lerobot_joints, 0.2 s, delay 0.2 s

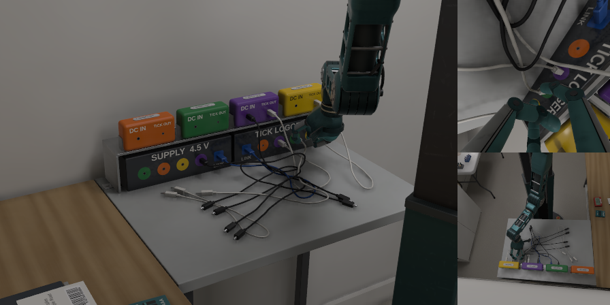R joints 52 13 75 1 -86 -31, 402 -329 869, 62 -24 -74, 69 -27 67, 32, tips 0 30 107, 19 11 152, -19 11 152. Torso joints 826. Base. Camera -411 1004 1563, 57 -70 -43, -77 -63 0
{"j1.pos": 52.1, "j2.pos": 12.6, "j3.pos": 74.7, "j4.pos": 1.0, "j5.pos": -85.5, "j6.pos": -31.1, "grip.pos": 22, "thumb_x.pos": 0.0, "thumb_y.pos": 29.8, "thumb_z.pos": 106.7, "index_x.pos": 18.8, "index_y.pos": 10.9, "index_z.pos": 152.5, "middle_x.pos": -19.2, "middle_y.pos": 11.1, "middle_z.pos": 151.8, "t1.pos": 826.1, "forward.pos": 0.0, "left.pos": 0.0, "turn_left.pos": 0.0}

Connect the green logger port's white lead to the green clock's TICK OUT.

{"j1.pos": 57.4, "j2.pos": 3.5, "j3.pos": 97.1, "j4.pos": 1.9, "j5.pos": -98.3, "j6.pos": -35.5, "grip.pos": 22, "thumb_x.pos": 0.0, "thumb_y.pos": 29.7, "thumb_z.pos": 106.0, "index_x.pos": 19.1, "index_y.pos": 10.9, "index_z.pos": 151.7, "middle_x.pos": -19.2, "middle_y.pos": 11.1, "middle_z.pos": 152.8, "t1.pos": 826.1, "forward.pos": 0.0, "left.pos": 0.0, "turn_left.pos": 0.0}
